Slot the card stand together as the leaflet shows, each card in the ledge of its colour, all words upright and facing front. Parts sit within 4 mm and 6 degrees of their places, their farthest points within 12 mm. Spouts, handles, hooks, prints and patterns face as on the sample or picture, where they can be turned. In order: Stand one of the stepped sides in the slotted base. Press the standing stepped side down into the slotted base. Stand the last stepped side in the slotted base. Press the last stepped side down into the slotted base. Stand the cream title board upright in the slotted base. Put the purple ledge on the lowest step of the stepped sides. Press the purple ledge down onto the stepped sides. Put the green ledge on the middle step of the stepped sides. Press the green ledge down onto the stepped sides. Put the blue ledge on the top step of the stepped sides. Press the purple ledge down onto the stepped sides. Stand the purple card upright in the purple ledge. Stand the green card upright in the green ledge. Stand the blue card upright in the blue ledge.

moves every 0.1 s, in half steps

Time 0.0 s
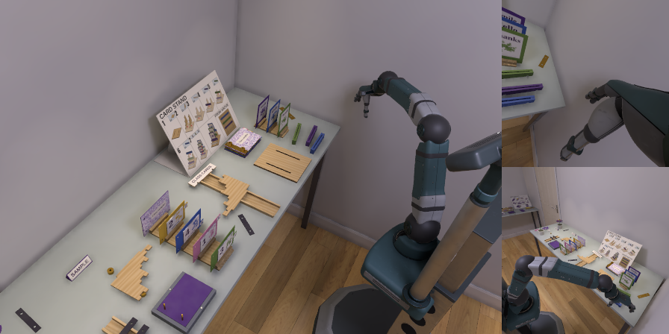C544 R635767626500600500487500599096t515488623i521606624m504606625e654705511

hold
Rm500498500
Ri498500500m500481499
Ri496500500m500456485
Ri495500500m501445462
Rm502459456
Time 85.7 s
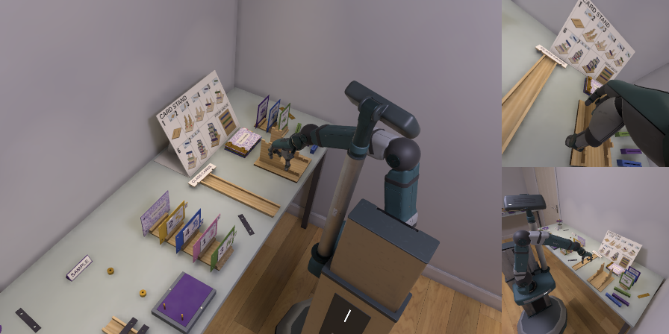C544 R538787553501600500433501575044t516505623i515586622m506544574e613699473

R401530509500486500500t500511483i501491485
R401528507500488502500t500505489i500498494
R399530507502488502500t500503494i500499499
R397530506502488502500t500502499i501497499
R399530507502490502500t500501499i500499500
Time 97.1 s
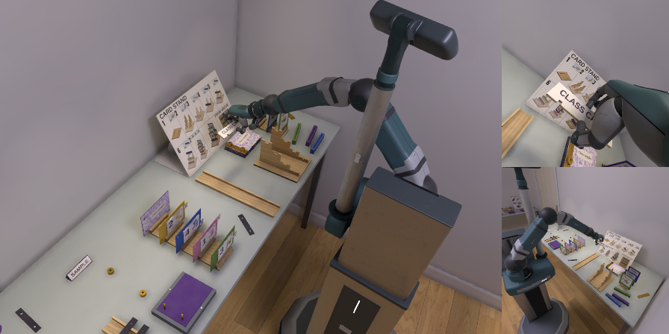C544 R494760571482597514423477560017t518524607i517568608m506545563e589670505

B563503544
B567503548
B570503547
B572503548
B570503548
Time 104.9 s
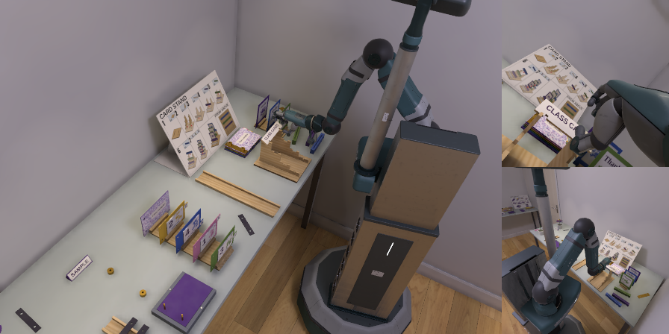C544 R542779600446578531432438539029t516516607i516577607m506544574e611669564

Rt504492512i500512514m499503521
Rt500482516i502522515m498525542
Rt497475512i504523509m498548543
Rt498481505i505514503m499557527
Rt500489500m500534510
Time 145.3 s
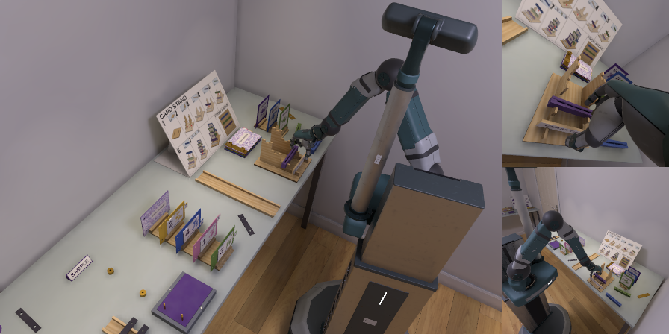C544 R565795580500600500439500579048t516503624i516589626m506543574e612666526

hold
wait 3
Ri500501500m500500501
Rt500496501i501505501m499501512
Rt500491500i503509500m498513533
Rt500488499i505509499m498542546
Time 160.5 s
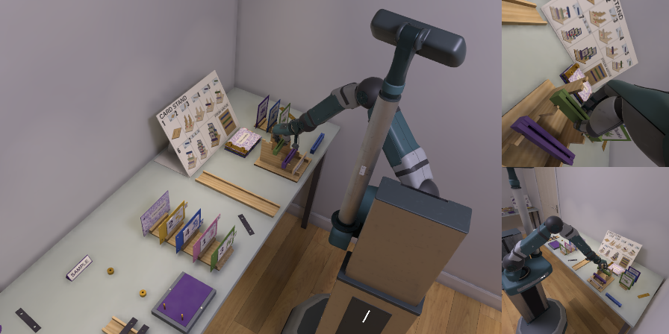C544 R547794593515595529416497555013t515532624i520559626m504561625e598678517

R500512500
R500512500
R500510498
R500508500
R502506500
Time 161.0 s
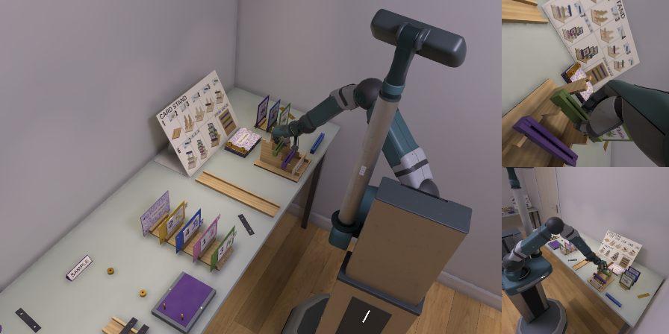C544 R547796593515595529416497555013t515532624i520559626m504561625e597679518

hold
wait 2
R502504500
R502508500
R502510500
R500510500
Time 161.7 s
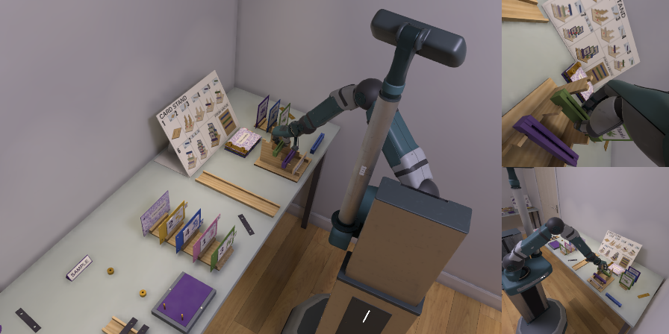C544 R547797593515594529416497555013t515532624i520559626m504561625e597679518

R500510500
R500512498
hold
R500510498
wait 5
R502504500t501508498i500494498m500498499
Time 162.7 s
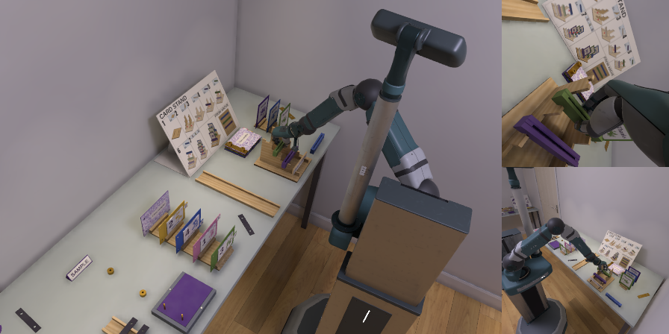C544 R547798593515594529416497555013t514532624i520559626m504561625e597680519

R500500500t501500500i500499500m500499500
Rt500498500i500502500m500502500
Rt500496500i500504500m500504500
Rt500490500i500513499m500511500
Rt501490500i500513499m500509500
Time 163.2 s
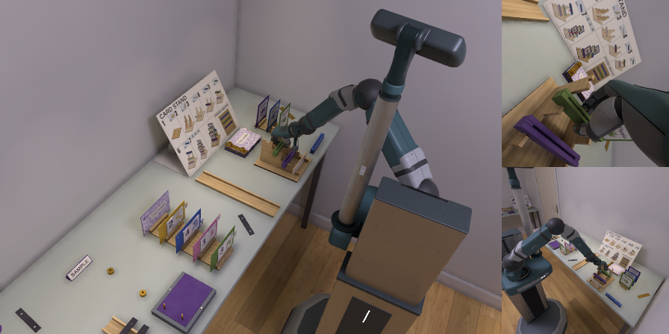C544 R547798593516595529416497555029t514524624i520568626m504569625e597680519

R502496498t501494500i500508500
R502494498t501499500i501502500
R500484500
R500476500
R500464500
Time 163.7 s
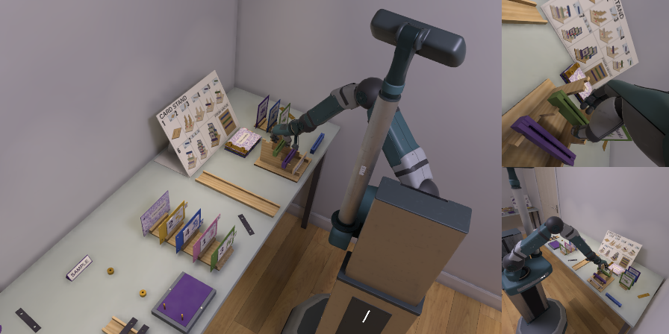C544 R547794593515595529416497555036t515521624i521573625m504572625e597678518

R500462498
R500466500
R500476500
R500486500
hold
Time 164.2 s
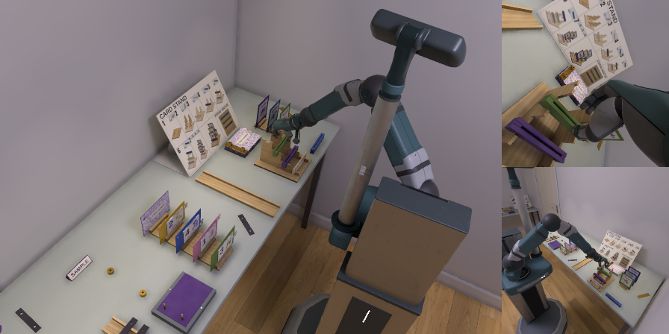C544 R547788593515595529416497555036t515521624i521572625m504572625e599674515

hold
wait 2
R508490499495510505500t501488500i500511500m500512500
R516480499488520510500i500512500
R521474498485526514500t500490500
R521474496486526512500
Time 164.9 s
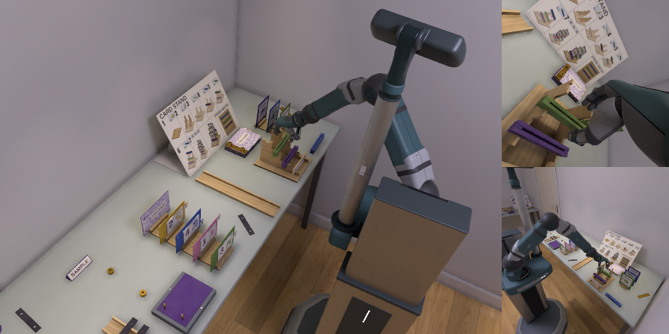C544 R549785593513597521423496564058t515511625i521583625m504583625e601672514

R519476493486524512500
R519474495486526512500
R521474496486526512500
R521474498486526512500
R521476496486526512500
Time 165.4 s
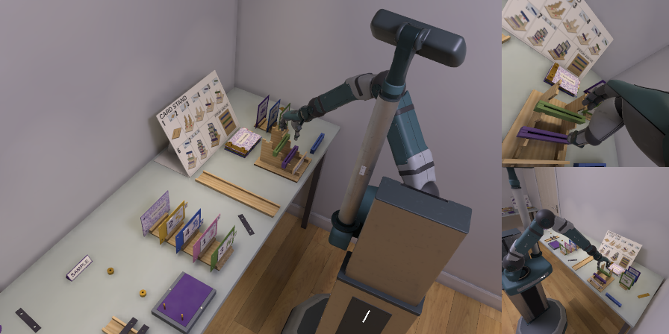C544 R554778591505600506440498580060t515509625i521584625m504584625e606667511

R519478495488524512500
R513486496493516507500
R506494499
hold
hold
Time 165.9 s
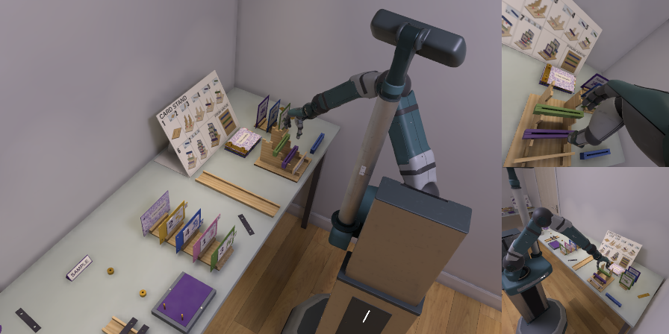C544 R556775590500600500450500587060t515509625i521584625m504584625e608665509

hold
Rt500498500i499503500m500495499
Rt500491501i497510501m501479490
Rt500484500i495515500m501466472
Rt500482498i495514499m502468457
Ri498511498m500483465
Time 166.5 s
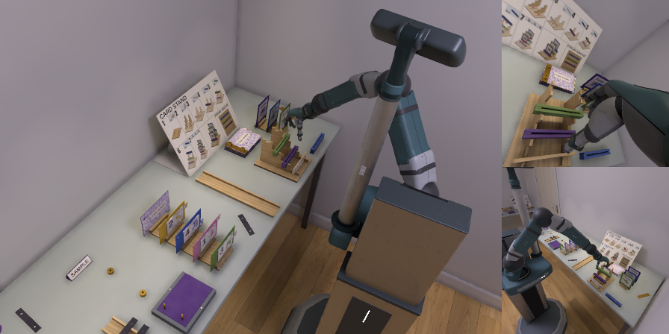C544 R556775590500600500450500586066t515494625i517600626m505550597e608665509

Ri498506498m501494479
Rm501499492
Rm501499496
hold
hold
hold
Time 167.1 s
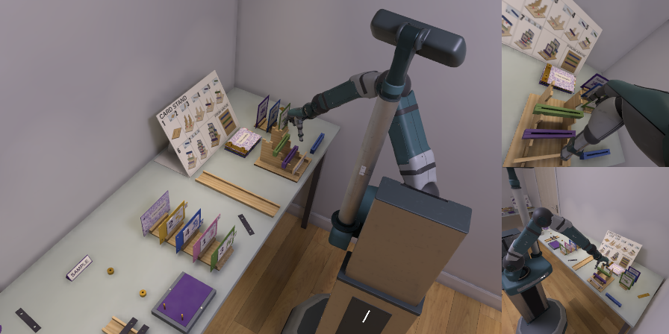C544 R556775590500600500450500586071t515488623i515604624m506544575e608665509

R500522500t501508501i500495501
R500542500t501515501i500487501
R500550500498500500500t500508501i500492501
R500542500t500505501i500497500m500500499
R500524498t500503500i500500499
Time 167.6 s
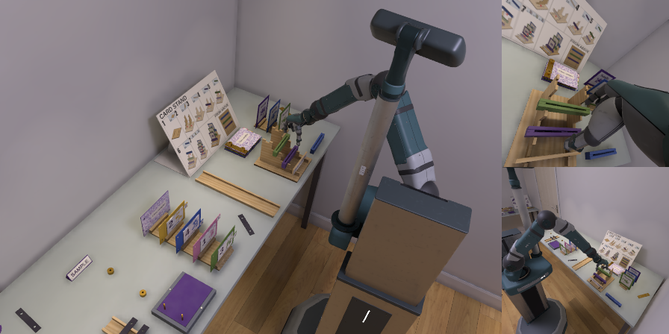C544 R556784590500600499450501586054t515499625i515593626m507544574e605669513

Rt500504500i500498499
R500500500
Rt500503500i500498500
Rt500499500m500500501
Rt499500500
Rt500499500
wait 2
R500512498
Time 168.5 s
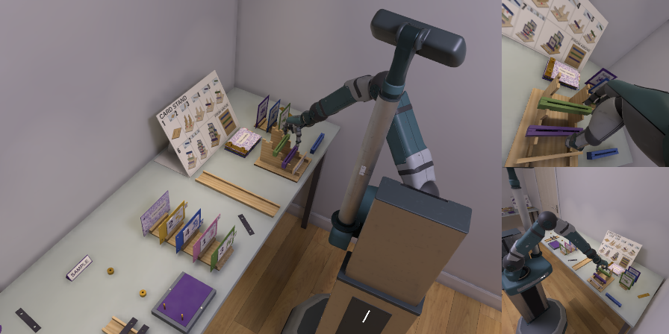C544 R556785590500600500450500586049t515503625i515590626m507544575e605670513

R500524498
R500528498
R500524500
R500518500
R500516498
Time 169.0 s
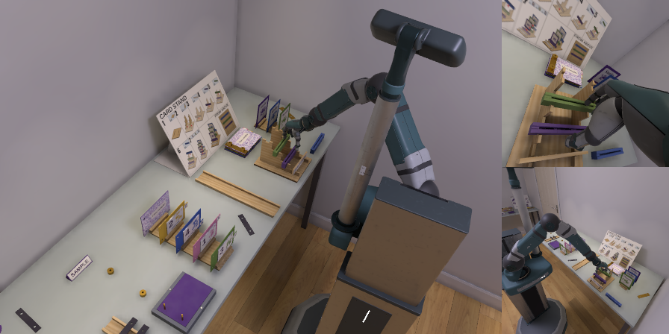C544 R556791590500600499450501586049t515503625i515590626m507544575e604673516

R500514500
R500510500
R500510500
R500512498i500501500
R502514498
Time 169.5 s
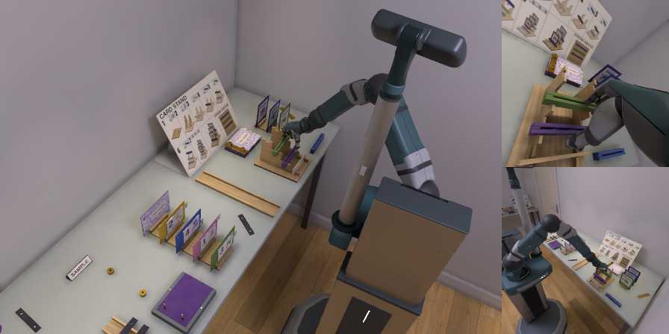C544 R556792590499600501450499586048t515503625i515589625m507544575e603674517

R502516498
R502520500
R500522500
hold
Ri501502500
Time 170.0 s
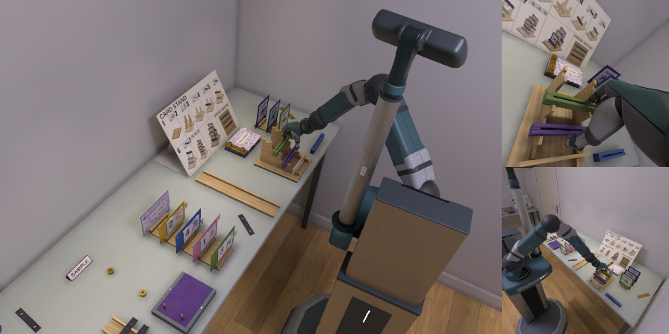C544 R556793590498600502450497586048t515503625i514589625m507544575e603674517

hold
hold
R502522498i501503500
R502526498
R503528496
hold
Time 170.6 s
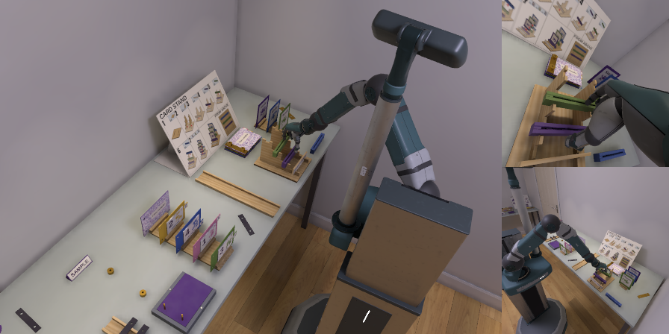C544 R556793589498600503450496586049t516503625i515590625m507544575e603674517

R505528497
R504530499
Ri502502501
R502532498
Ri502501501
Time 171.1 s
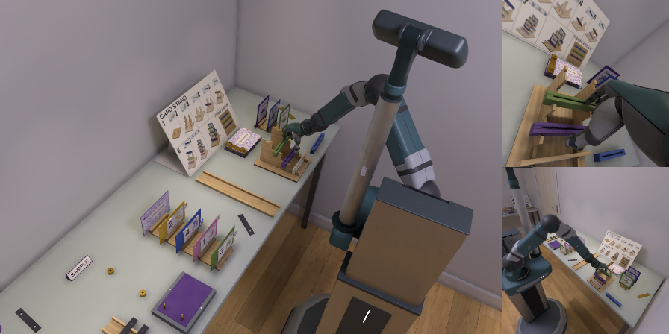C544 R556793589497600504450495586049t516503625i515591625m507544575e603674517

hold
hold
R500518502
R499504506i502500501
R497490508
R499476504
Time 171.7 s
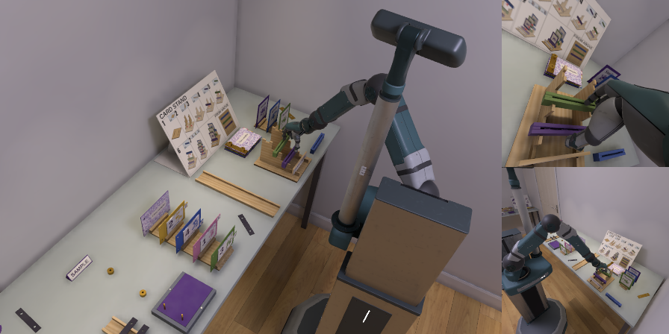C544 R556793590498600502450497587049t516503625i516590626m507544575e603674517

R500462500i500501500
R502456498i499499500
R500470498
R500484500
R500494500i499500499
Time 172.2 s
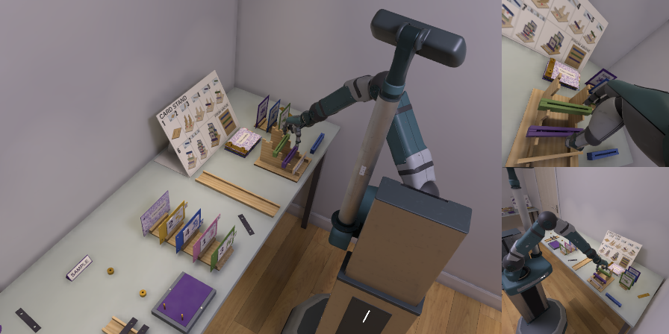C544 R556785590500600500450500586049t516503625i516590626m507544575e605670513

hold
hold
hold
hold
R485496516502498500500
R470494529
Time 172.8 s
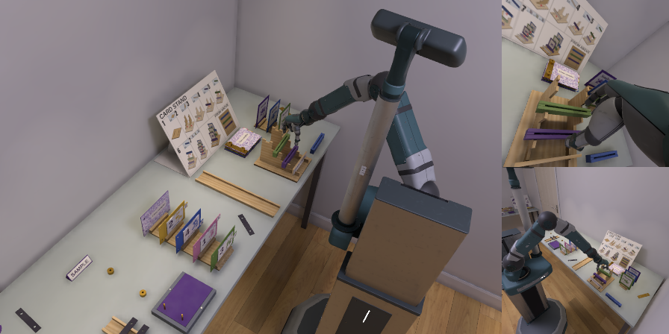C544 R554784592500600500449500586049t516503625i515590625m507544575e605670514

R470506529
R480522519500498500500
R492530509
R499528504
R502518502
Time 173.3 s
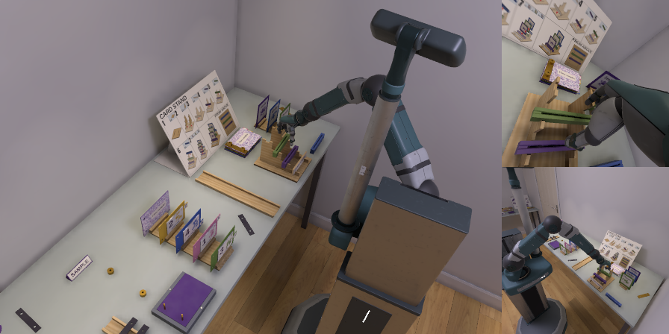C544 R551789596500600500448500586049t516503625i515590625m507544575e602675518

hold
hold
hold
R503500505500502500500
R505498509
R506498511500504500500
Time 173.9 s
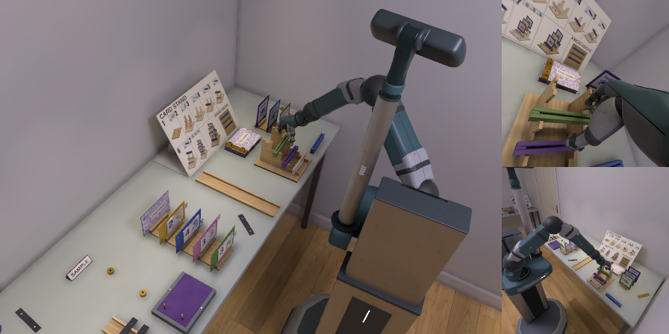C544 R551789597500600500449500586049t516503625i515590625m507544575e602676518

R506500511
R505500507500502500500
hold
R500496498500500500500
R497492493
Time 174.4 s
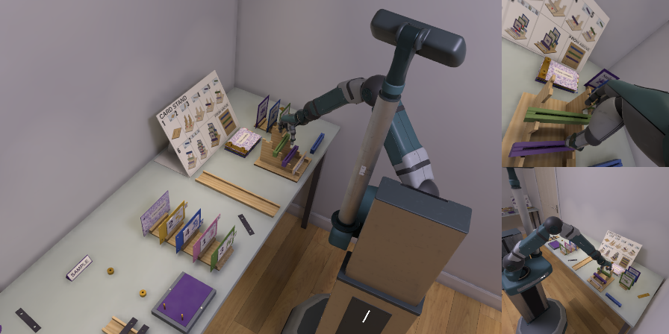C544 R552789598500600500450500587049t516503625i515590625m507544575e602676519

R495478491500498500500
R497462491
R499454496
R500458498
R500474500
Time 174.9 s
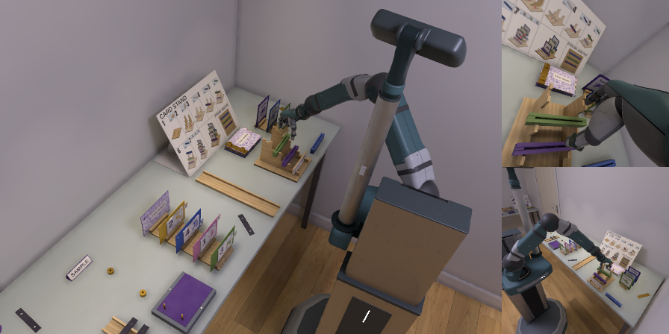C544 R551782596500600500449500586049t516503625i515590625m507544575e604672515

R500490500
hold
hold
hold
R514514488
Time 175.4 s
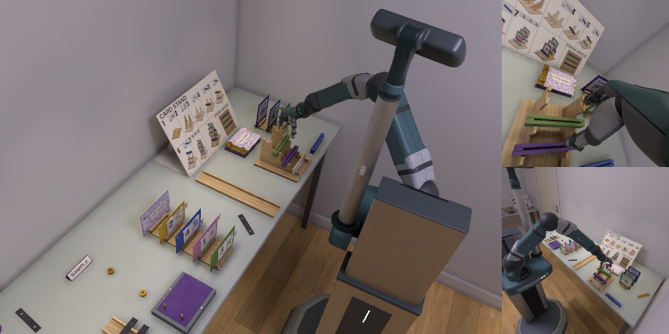C544 R551779596500600500449500586049t516503625i515590625m507544575e604671515

R527526476500502500500
R531530473
R524526478500502500500
R514516488
hold
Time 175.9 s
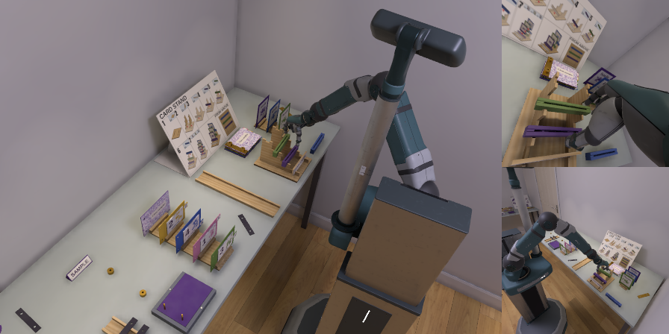C544 R557785591500600500450500587049t516503625i515590625m507544575e605670514

R502500498
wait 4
R500500500
hold
hold
R500512500
R500524500
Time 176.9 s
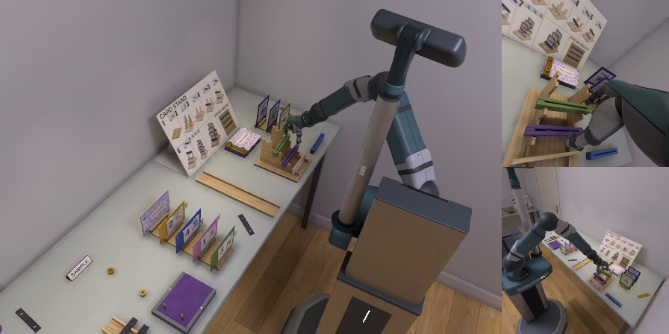C544 R557787591500600500450500587049t516503625i515590625m507544575e605671514

R500528500
R500524502
R500520500
R500516500
R500512500
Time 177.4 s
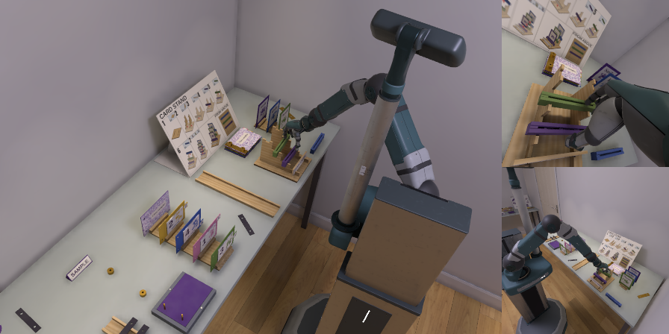C544 R557793591500600500450500587049t516503625i515590625m507544575e604674517

R500510500
R502510500
R500510500
R500510498
R500508498i501498501
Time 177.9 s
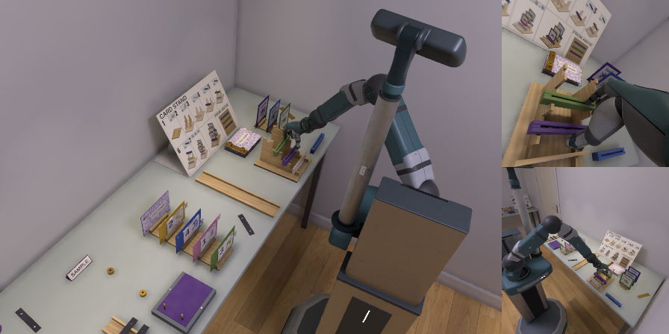C544 R557794592499600501451499587050t516503625i514592625m507544575e603675518

R500508498
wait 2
R500510498
R501514496i502498501
R501520494
R503526492i502497500
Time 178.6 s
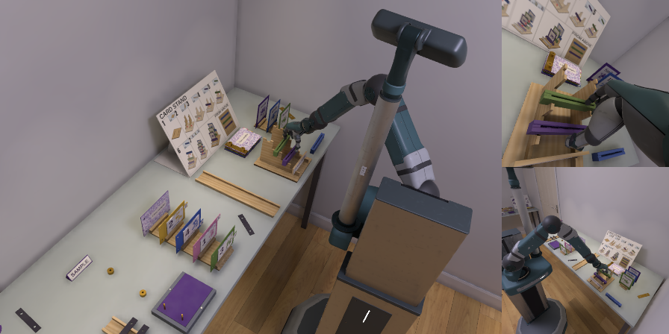C544 R557794592499600502451498587049t516503625i514591626m507544575e603675518

R503530492
R503534492
R503538492
R503540492i502493502
R503542492
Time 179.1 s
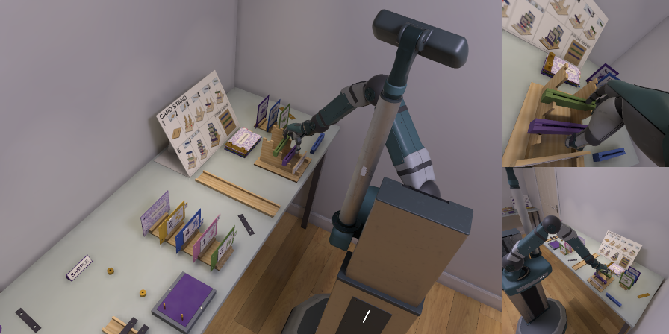C544 R557795591497600506451493587051t516503625i514594624m507544575e603675518

Ri503491502
Ri503490502
Ri503489502
Ri503488502
R501538496i504487502
R500524500i504486502
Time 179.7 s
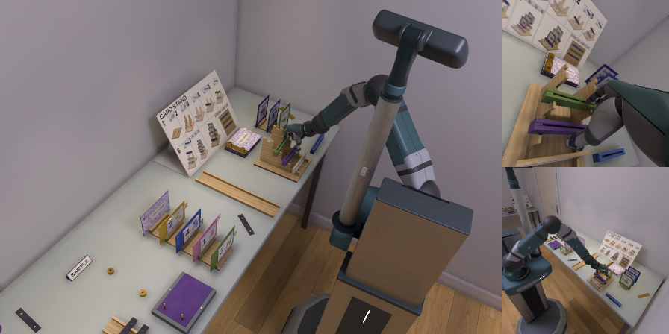C544 R557795591496600507451492587051t516503625i514594625m507544575e603675518

R497508504
R495494503i503486501
R498480498i502488501
R501466496i501491500
R500458498i499504500
